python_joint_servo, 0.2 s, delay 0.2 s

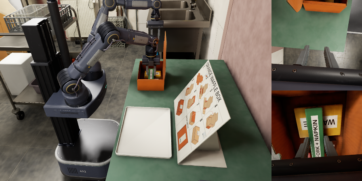R joints -33 54 5 73 -22 67 -44, 490 80 44, 1 -1 -100, 100 2 1, 35. L joints 14 25 2 66 -6 88 -102, 506 341 183, 0 -26 -96, -100 0 0, 36. Torso joints 379. Base. Camera 546 -1113 744, -11 81 -57, 99 11 -4
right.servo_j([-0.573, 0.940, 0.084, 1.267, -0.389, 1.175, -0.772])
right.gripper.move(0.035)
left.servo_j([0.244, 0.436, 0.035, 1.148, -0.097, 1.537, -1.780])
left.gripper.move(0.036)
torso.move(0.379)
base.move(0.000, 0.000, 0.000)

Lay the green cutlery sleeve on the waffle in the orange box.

right.servo_j([-0.567, 0.954, 0.082, 1.279, -0.393, 1.147, -0.769])
right.gripper.move(0.025)
left.servo_j([0.244, 0.436, 0.035, 1.147, -0.097, 1.537, -1.780])
